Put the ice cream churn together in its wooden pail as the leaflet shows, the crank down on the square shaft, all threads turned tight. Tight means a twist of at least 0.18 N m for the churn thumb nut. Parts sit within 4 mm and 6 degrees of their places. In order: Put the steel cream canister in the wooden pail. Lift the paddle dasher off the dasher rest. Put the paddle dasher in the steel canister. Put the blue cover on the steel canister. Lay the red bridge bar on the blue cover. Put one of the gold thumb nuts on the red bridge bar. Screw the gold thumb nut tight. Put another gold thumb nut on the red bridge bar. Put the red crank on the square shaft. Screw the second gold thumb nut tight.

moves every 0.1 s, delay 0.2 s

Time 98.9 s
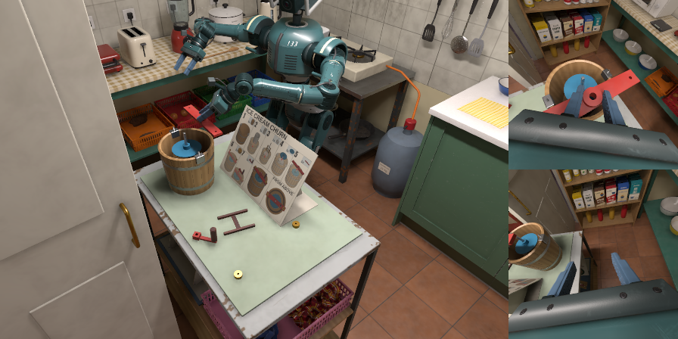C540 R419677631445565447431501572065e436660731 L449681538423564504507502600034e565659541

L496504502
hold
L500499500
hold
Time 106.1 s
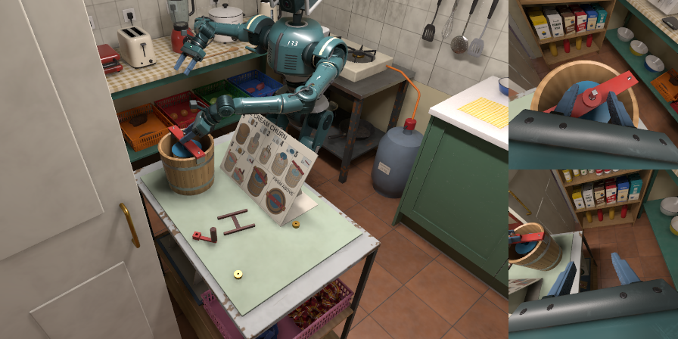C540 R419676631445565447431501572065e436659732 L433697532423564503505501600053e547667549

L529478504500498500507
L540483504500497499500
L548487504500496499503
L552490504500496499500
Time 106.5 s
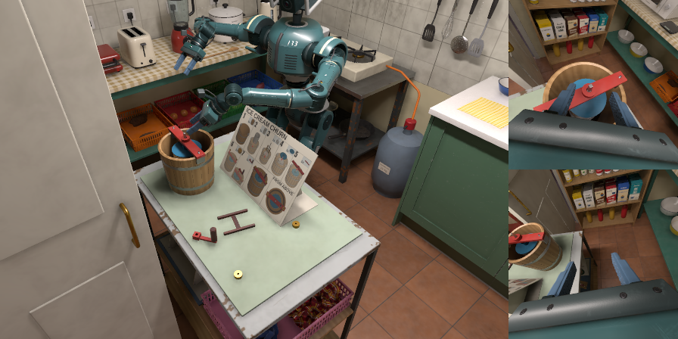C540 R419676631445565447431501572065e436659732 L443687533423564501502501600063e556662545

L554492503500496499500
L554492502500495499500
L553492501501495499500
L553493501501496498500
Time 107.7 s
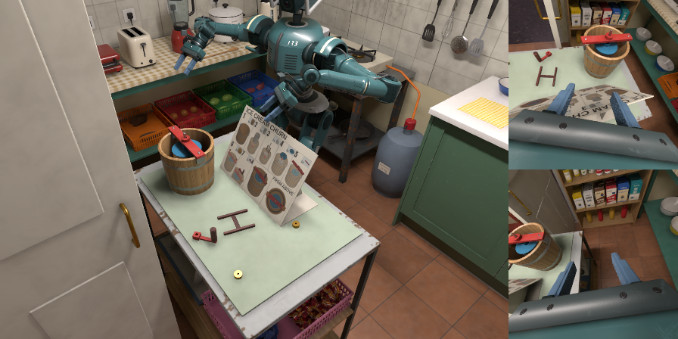C540 R419676631445565447431501572065e436659732 L516676535427567484480501598066e628657551

L547508485500495499500
L542516479500495499500
L537522473501495499500
L533527468501496499500
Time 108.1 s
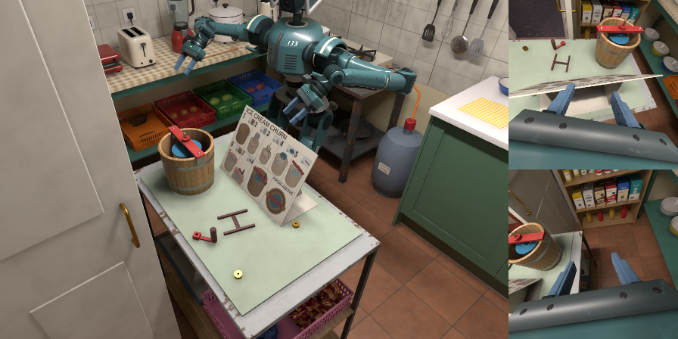C540 R419676631445565447431501572065e436659732 L537679529429568479473501596066e644656566

L531529466500496499500e510500512
L530530466500495499500e506502508
L530530467500495499500e503500505
L530531467501495499500e502501502
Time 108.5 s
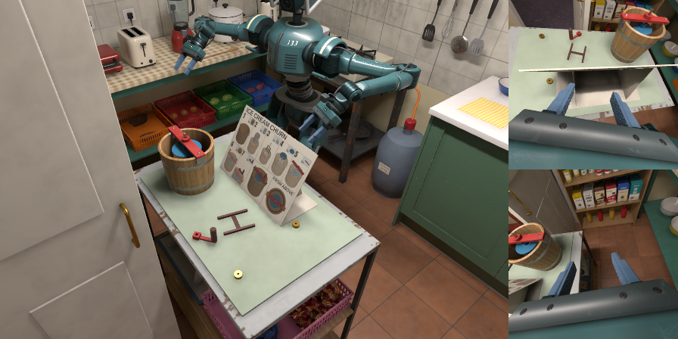C540 R419676631445565447431501572065e436659732 L549690517431568476467500594066e648655571

L529531466500495499500e499503498
L525531465500495499500
L519533466500495499500
L508535467500494499500
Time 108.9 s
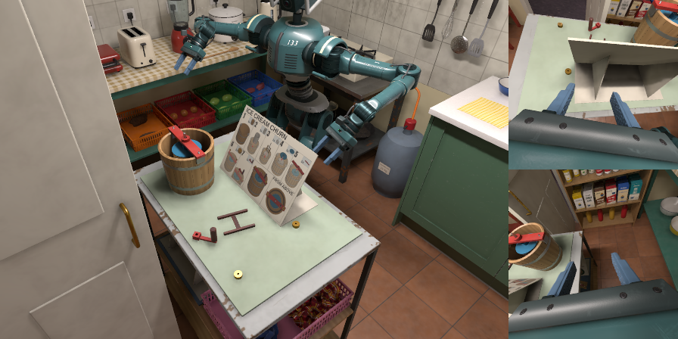C540 R419676631445565447431501572065e436659732 L562704502434570472461500592066e649656572

L497536468501494499500
L485536470501495500500
L476537472500495500500
L471536473500495499500
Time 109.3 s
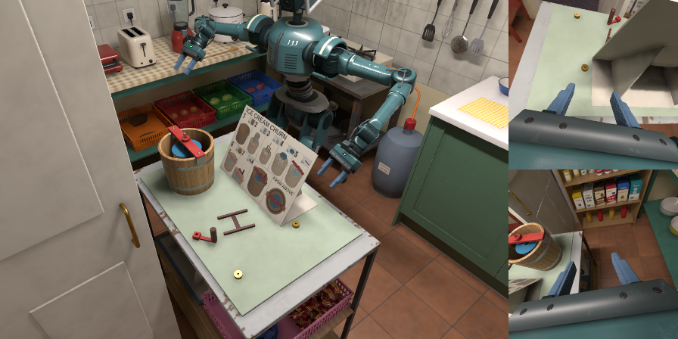C540 R419676631445565447431501572065e436659732 L563721486437571467453500588066e640658561

L470535475501495499500
L473531479501495499500
L477526483500496500500
L484517488500497500500
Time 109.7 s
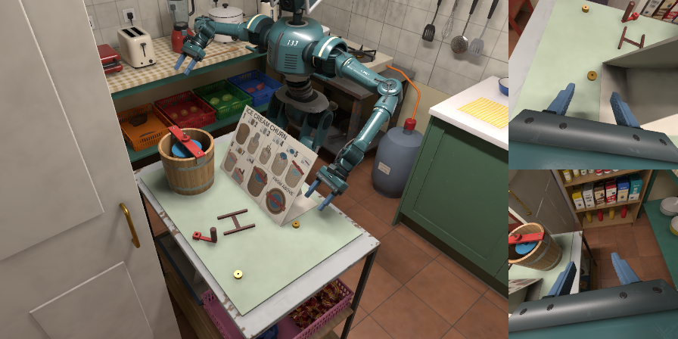C540 R419676631445565447431500572065e436659732 L552736475441572463447500585066e623663549

L490510493
L495505496
L497503499
hold
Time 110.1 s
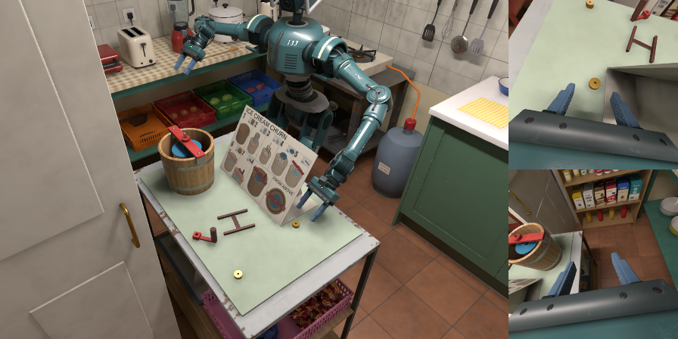C540 R419676631445565447431501572065e436659732 L547741471442572462445500584066e617666546

L499500500
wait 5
L500499500
hold
hold
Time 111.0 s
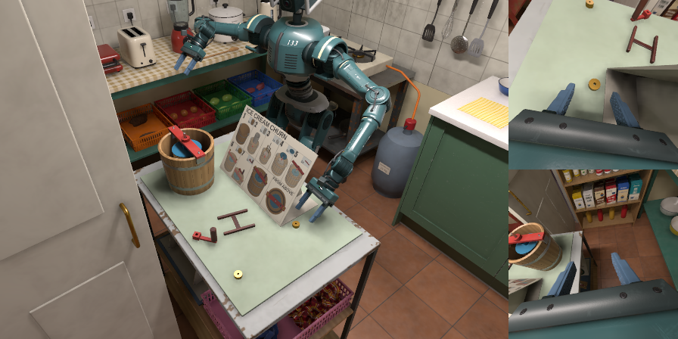C540 R419676631445565447431501572065e436659732 L546742471442572462445500583066e616667546

hold
L497503499500500500497
L493508497500500500490
L488513495
L486516493500500500494
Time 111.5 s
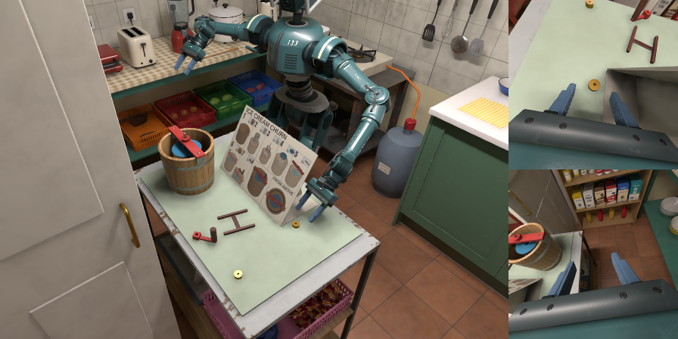C540 R419676631445565447431501572065e436659732 L545743470442572462445500583056e614668545

L487515493
L490512494500499500497
L494508496
L496505498
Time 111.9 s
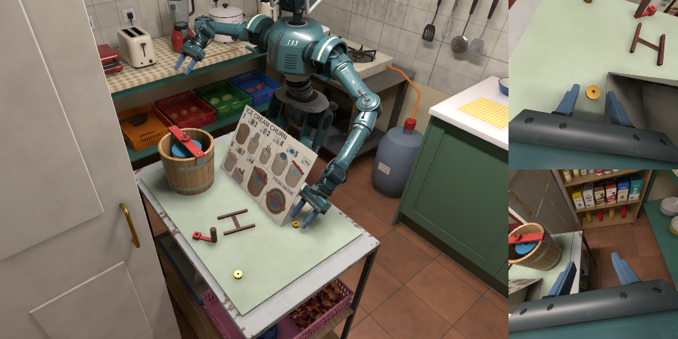C540 R419676631445565447431501572065e436659732 L540749467442572462445500584047e608672544

L498502499
L499502499500500499460
L499502499500500499460
L501502499500500500462
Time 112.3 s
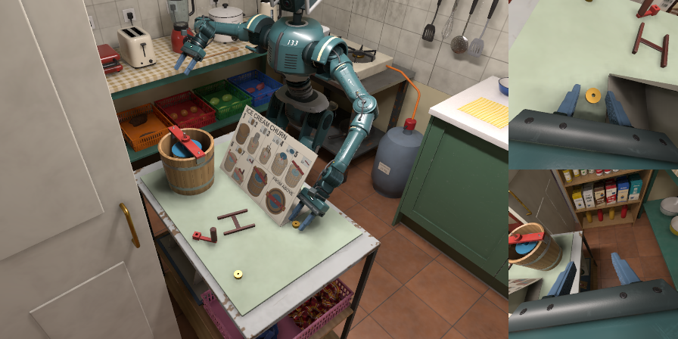C540 R419676631445565447431501572065e436659732 L538750467442572462445500583043e605675543

hold
hold
hold
hold
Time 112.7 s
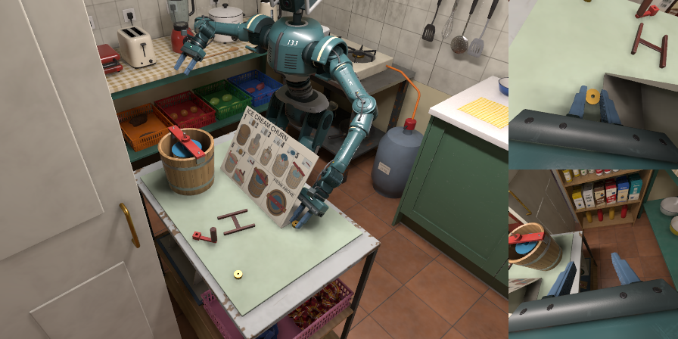C540 R419676631445565447431501572065e436659732 L538750467442572462445500583024e605675543

hold
L503500499500500499500
L505498500
L509494502
L512490504
L517487507e520485504
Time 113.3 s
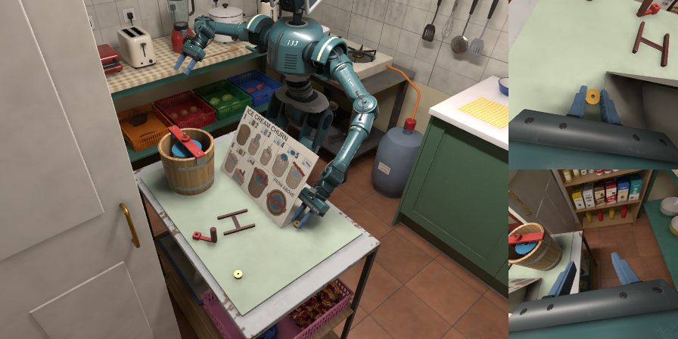C540 R419676630445565447431501572065e436659732 L540749467443572462445500583024e607673543

L522486510e525482507
L525482509
L525477507
L524470503500501500500
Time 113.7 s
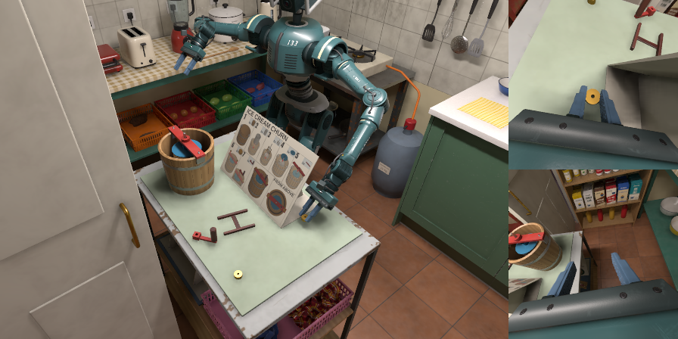C540 R419676631445565447431501572065e436659732 L548744470443572461444500583024e614668545

L524463498
L522456497499499500500
L520452498499497500500
L519451501500494500500
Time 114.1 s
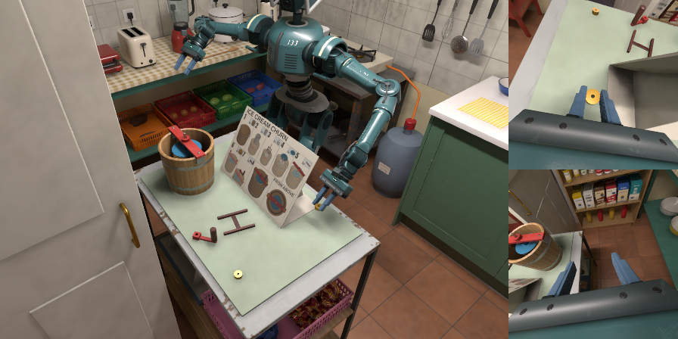C540 R419676631445565447431501572065e436659732 L559730471442572461445500583024e625662550

L516451502500490500500
L510451500500486499500
L504451498500484499500
L495454494500482500500
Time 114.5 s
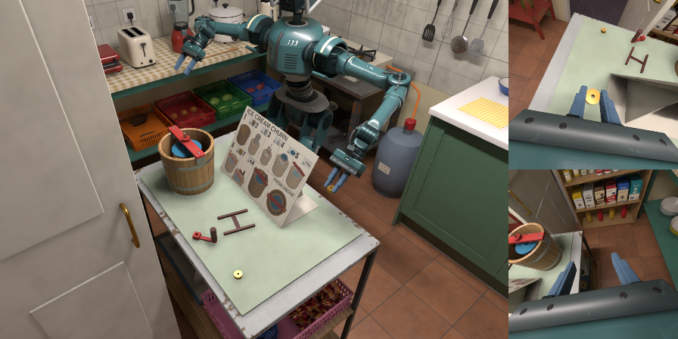C540 R419676631445565447431500572065e436659732 L567706472449572453433501574024e637658558

L485459493500482500500
L475467497500482500500
L469476503499482500500
L463486510499482500500
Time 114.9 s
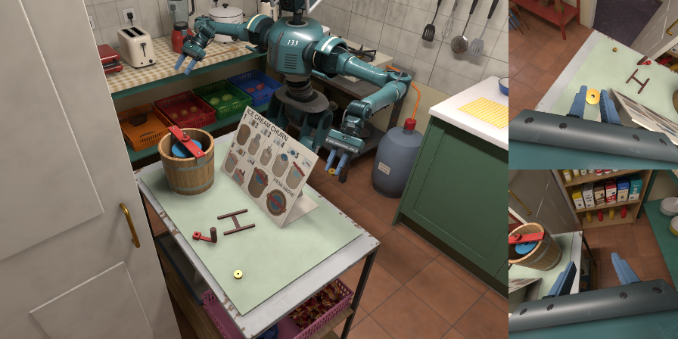C540 R419676631445565447431500572065e436659732 L563689470462572442417501556024e635657557

L458494516500482500500
L456499520500483500500e463493480
L456500521500484500500e459492481
L460500519500486500500e460494484
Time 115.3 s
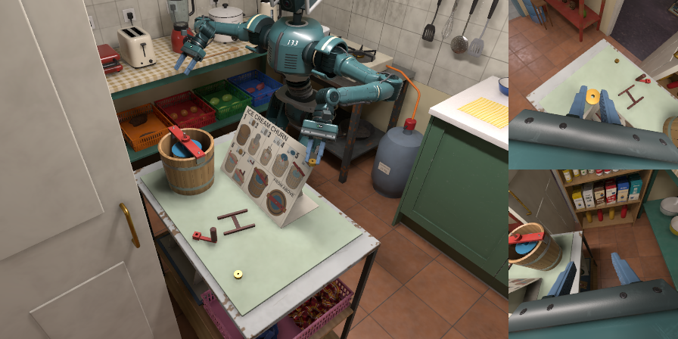C540 R419676631445565447431500572065e436659732 L546683475479571433405501532024e623656549

L465500517500489500500e464496488
L475500512500494500500
L485501508500497500500
L493501504
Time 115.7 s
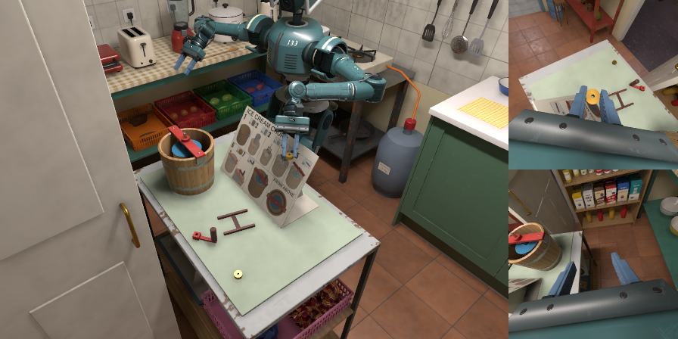C540 R419676631445565447431501572065e436659732 L529683482491571430401501514024e606653542

hold
hold
hold
R500498500 L500498500
R500491500e500493500 L500491500e500491500
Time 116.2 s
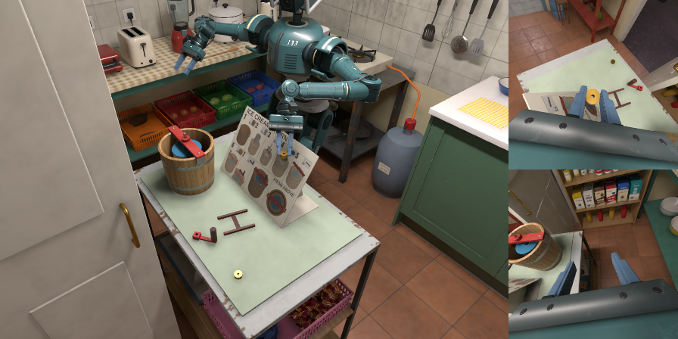C540 R419676631445565447431501572065e436659732 L526683484493571430401501512024e602652541

R500483500e500484500 L500482500e500481500
R500478500e500478500 L500477500e500477500
R500476500e500477500 L501476500e500477500
R500477500e500477500 L500478500e500478500
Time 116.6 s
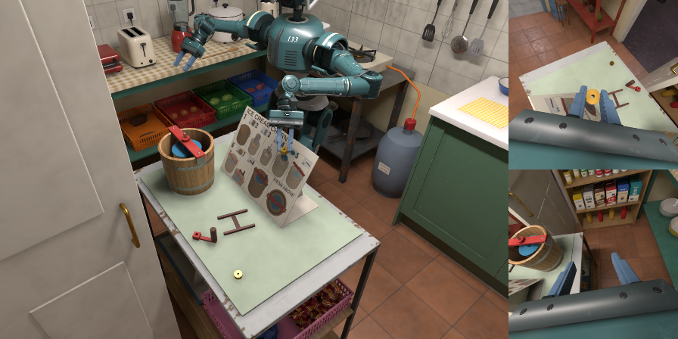C540 R419671631445565447431501572065e436655731 L526678484493571430401501512024e602648541

R500482500e500480501 L500483500e500480500
R500491500e500489501 L500491500e501490500
Le500497500
hold
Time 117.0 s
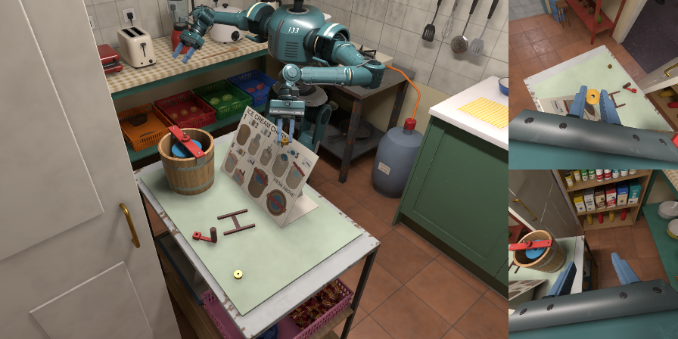C540 R419662631445565447431500572065e436645731 L526669484492571430401501512024e602638541

hold
hold
hold
B500501498
B498504495
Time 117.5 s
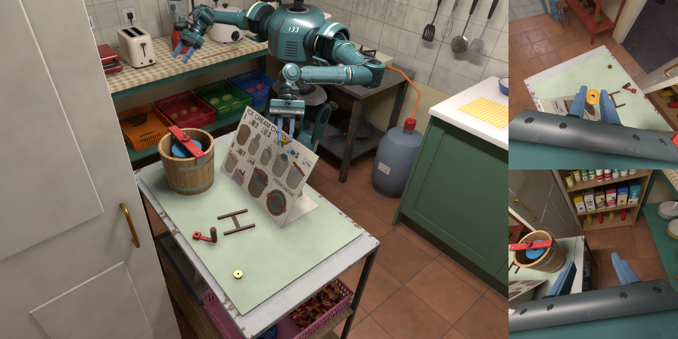C540 R419662631445565447431501572065e436645731 L526669484493571430401501512024e602638541

B497507490
L501500500 B496511485
B494514480
B493517475
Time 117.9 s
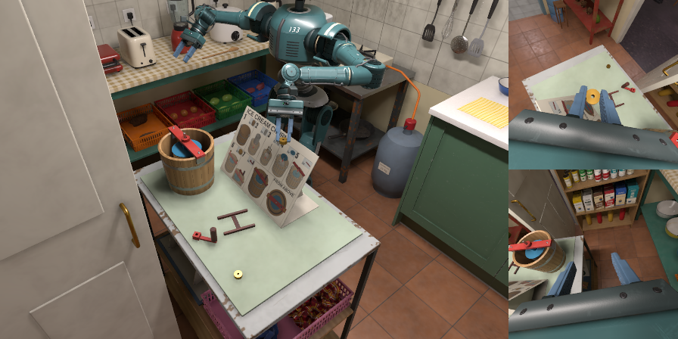C540 R421662633444565449433501574065e441645734 L524669483491571430401501515024e601638538

B492520471
B491523467
B490526463
B490529459
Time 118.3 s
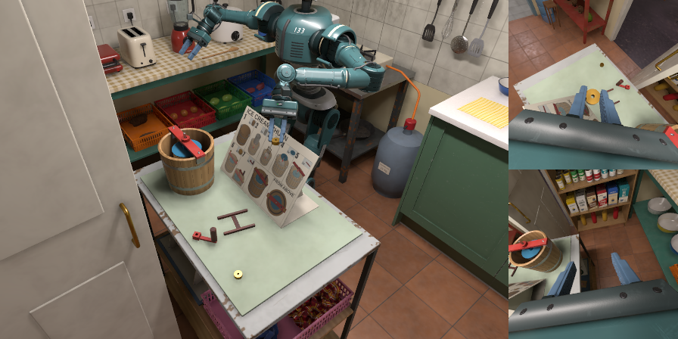C540 R426662640440565453439501579065e451645738 L517669483486571431402502522024e599638533

B489531456
B488533453
B487534451
B487536449
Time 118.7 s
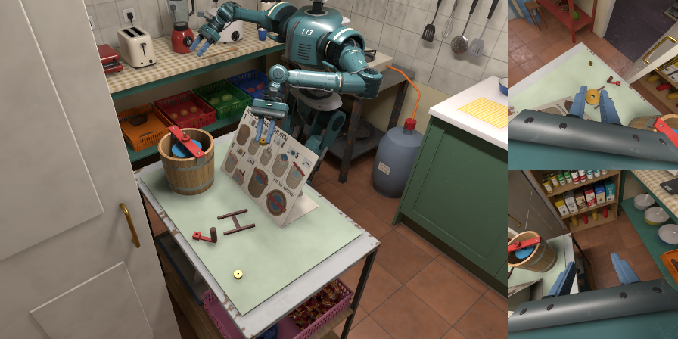C540 R437662652434565462451501587065e479645745 L504669483475571434407502536024e592638519

B486537446
B486538445
B486539444
B486539444
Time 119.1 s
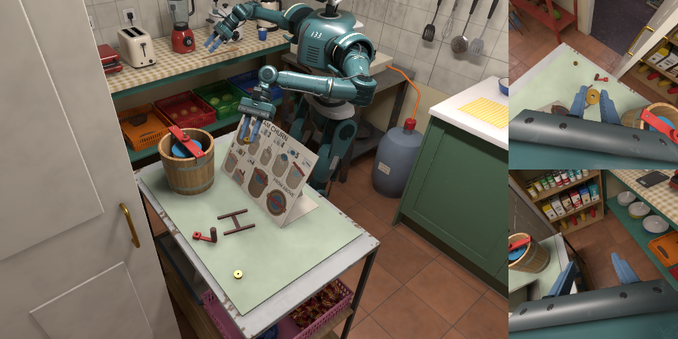C540 R452662663428565474466501594065e508645748 L491669485465571439414501551024e583638507

B486539444
B486539444
B486539445
R500500500 B486538447
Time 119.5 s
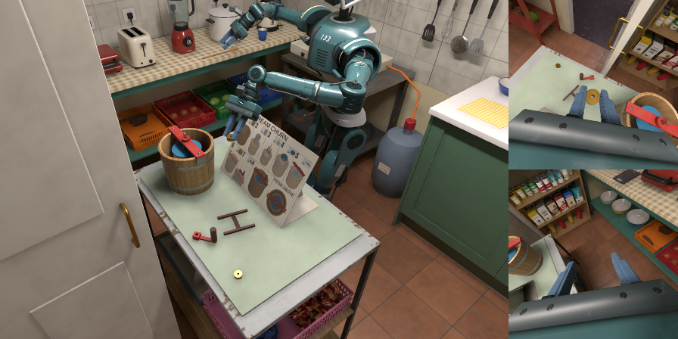C540 R467662671425565485481501598065e531645748 L478669490456571445423502563024e574638498

B486536448
B487535450
B488533452
B489531455
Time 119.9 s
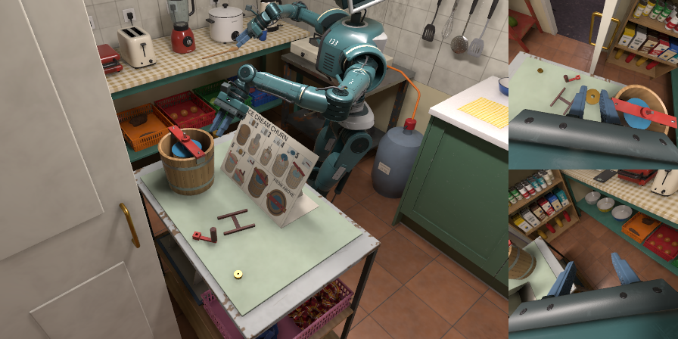C540 R484662677424565497497501600065e561645742 L466669496448571453434501575024e562638489

B489529458
B490527462
B491524466
B492521470
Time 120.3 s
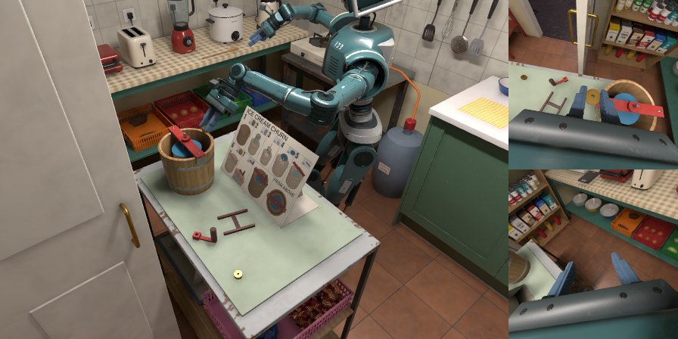C540 R499662680424565508510501599065e584645733 L456669503442571460445501583024e550638483

B493517474
B494514479
B495511484
B496508488
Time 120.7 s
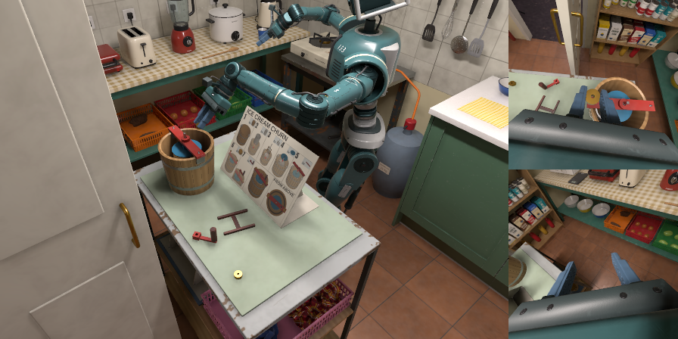C540 R509662680425565514519500598065e600645726 L451669508439571466452501588024e542638480

B498505493
hold
hold
hold
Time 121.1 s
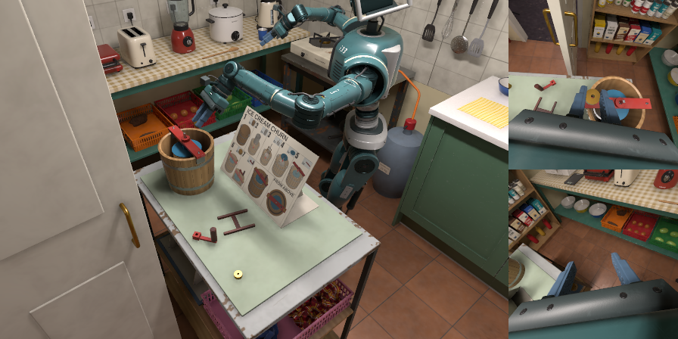C540 R512662680425565517522500598065e606645722 L449669510437571467455501589024e538638478

hold
L500505500
L498512500
L497522500
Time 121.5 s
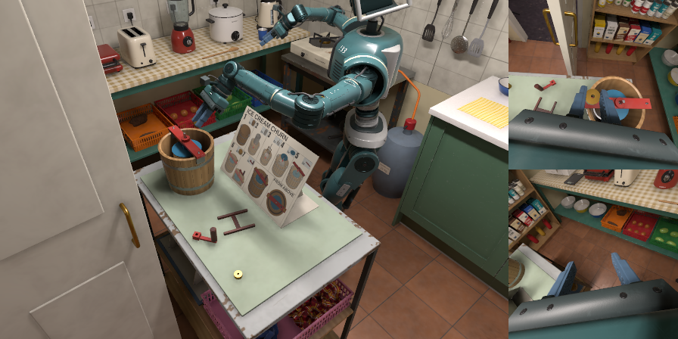C540 R512662681426565517522501598065e606645722 L449669510437571467455501589024e538638478

L496529501501500500500
L496531501
L496528501501500500500
L497521501
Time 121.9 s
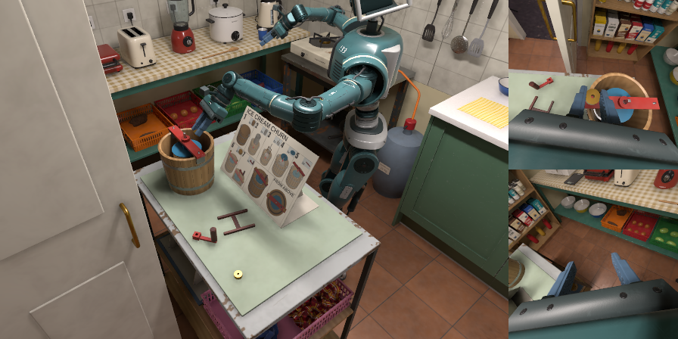C540 R512662681426565517522501598065e606645722 L448680510438571468455501589024e538641479

L498513501
L499507500
L499504500
L500502500
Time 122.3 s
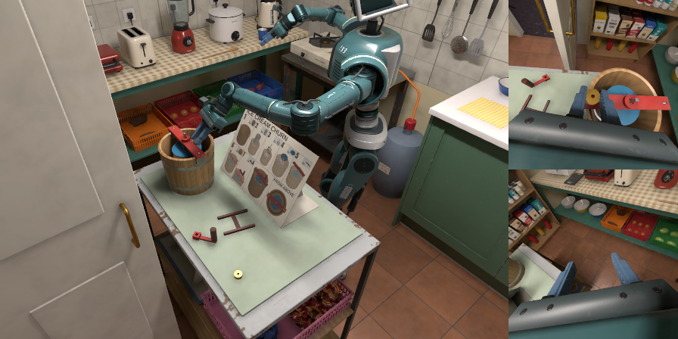C540 R512662681426565517522501598065e606645722 L446688510438571468455501589024e537644480

hold
hold
L500500500
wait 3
L500501500
L500502500
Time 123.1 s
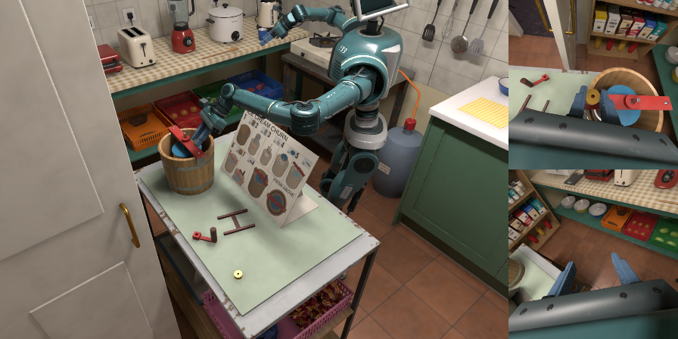C540 R512662681426565517522501598065e606645722 L446689510437571468455501589024e537644480

L500504500
L500505500
L501505500
L501505500
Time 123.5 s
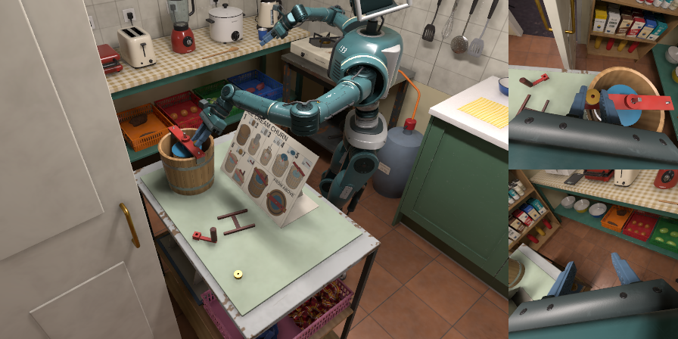C540 R512662681426565517522501598065e606645722 L446690510437571468455501589024e537645480

L500505499
L500505499
L500505500
L500505500
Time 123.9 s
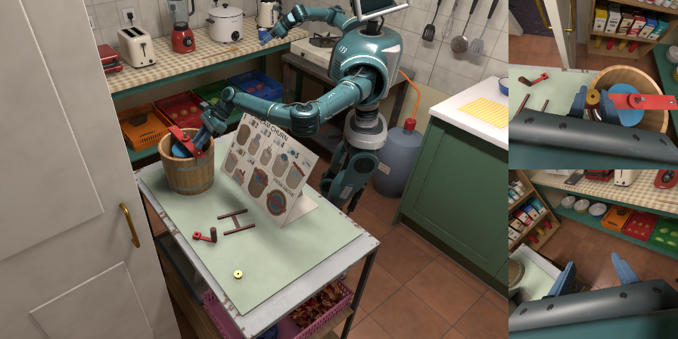C540 R512662681426565517522501598065e606645722 L446692510437571468455501589024e537645480

L500505500500501500500
L501505500
L501505499
L500504500
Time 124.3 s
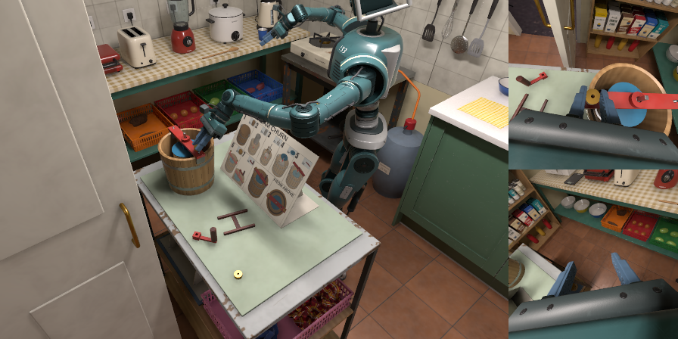C540 R512662681426565517522501598065e606645722 L446695510437571469456501590024e537646480

L500505500
L500505500
L500505500
L500504500
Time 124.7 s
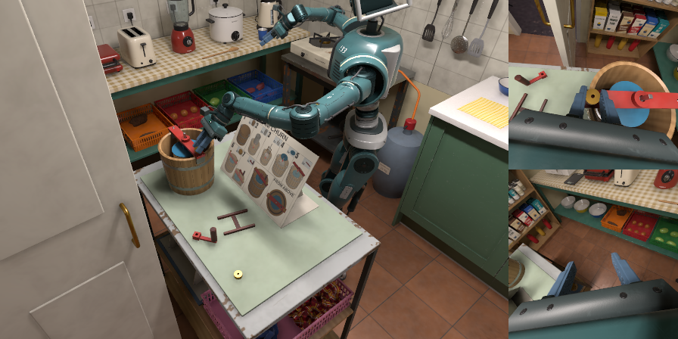C540 R512662681426565517522501598065e606645722 L447697510437571469456501590024e537647479

L500500500
hold
hold
hold
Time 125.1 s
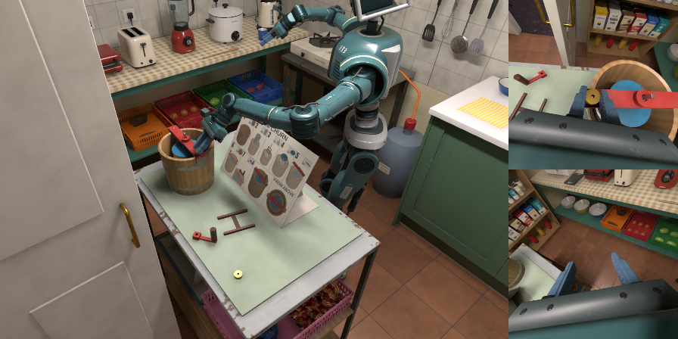C540 R512662681426565517522501598065e606645722 L447698510437571469456501590024e537647480

hold
hold
L500499501500505501500
L500501501500509501500
L500501501500512500500
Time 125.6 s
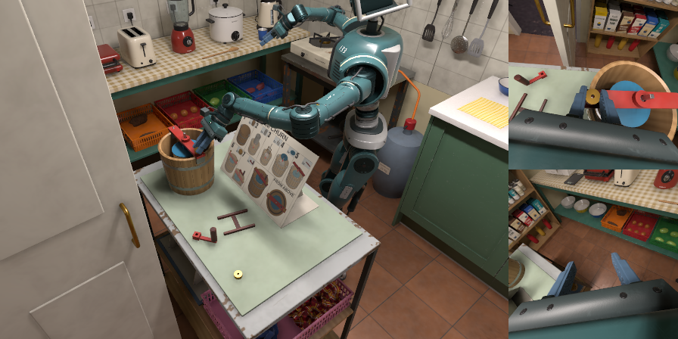C540 R512662681426565517522501598065e606645722 L446697510436571471459501591024e538647479

L500501501500514500500
L500500501500514500500
L500500501500514500500
L500500501500514500500
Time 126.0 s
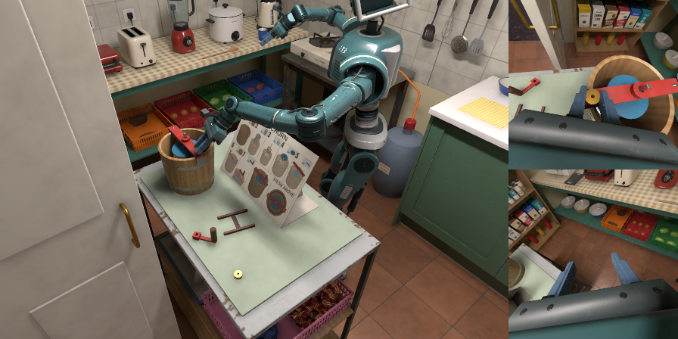C540 R512662680425565517522501598065e606645722 L447697510431571483477501597024e542647475

L500500501500514500500
L500500501500514500500
L500500501500514500500
L500500501500513500500
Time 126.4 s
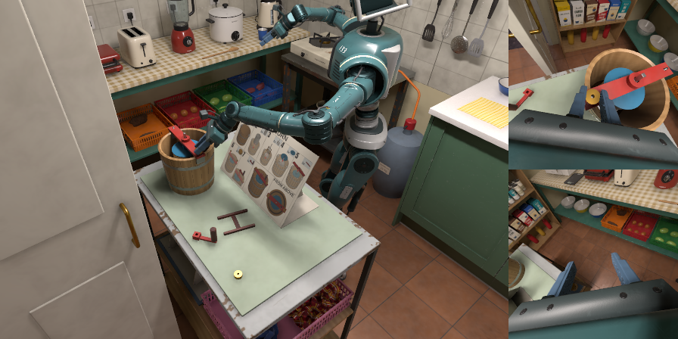C540 R512662681426565517522501598065e606645722 L446698511430571496496501600024e546647472

L500500501501511500500
L500499501500506500500
hold
hold
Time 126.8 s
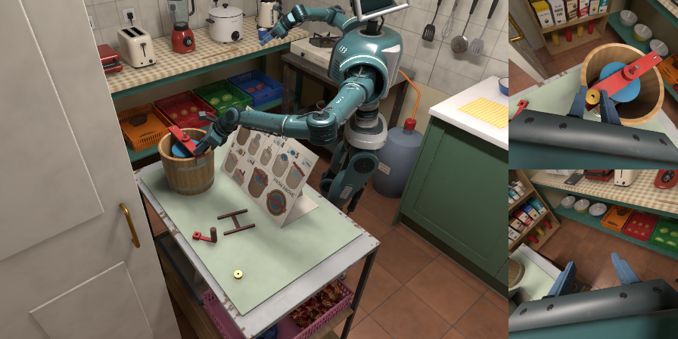C540 R512662681426565517522501598065e606645722 L447698511430571509514501599024e549647470

L500500500
L500500500500501500500
L500501500500504500500
L500502501500508500500
L500502501500511500500
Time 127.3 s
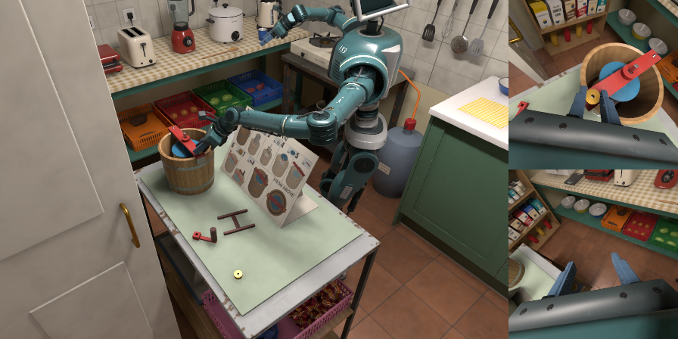C540 R512662681426565517522501598065e606645722 L447698511431571510516501599024e549646470

L500502501500512500500
L500501501500511500500
L500501501500510500500
L500501501500506501500
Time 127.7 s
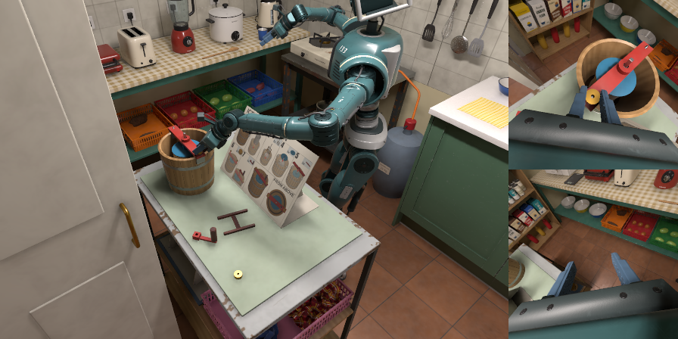C540 R512662680425565517522501598065e606645722 L447698511434572522533501594024e550647469

hold
hold
L500501501500500500518
hold
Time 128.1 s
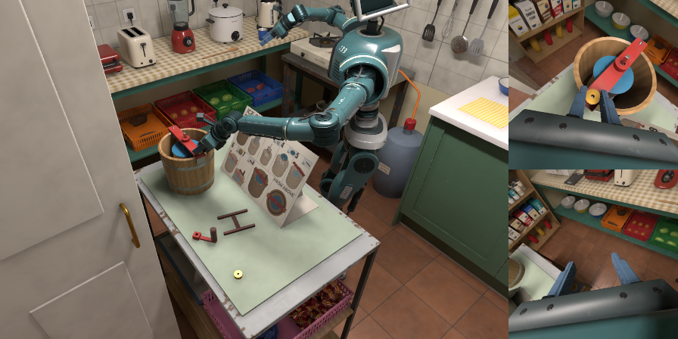C540 R512662681425565517522501598065e606645722 L447698511435571526538501592024e550647469

hold
hold
L500500499500500499500
L500501499498500495500
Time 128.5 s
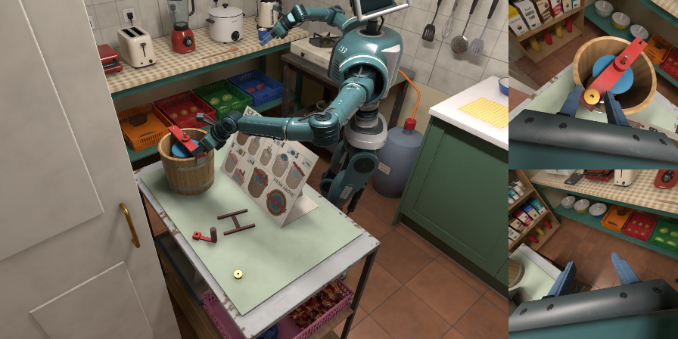C540 R512662681426565517522501598065e606645722 L447698512435571526538501592042e550647469

L500500500496500492500
L500501500495500488500e485494510
L500501500494500486500
L500500499494500486500
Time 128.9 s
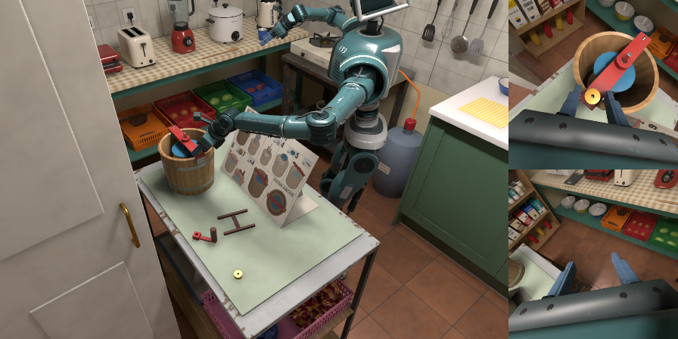C540 R512662681426565517522501598065e606645722 L447699512441578523538501592042e548646470

L501501499494500485500
L501501500494500485500
L501502500494500486500
L501502499493500486500
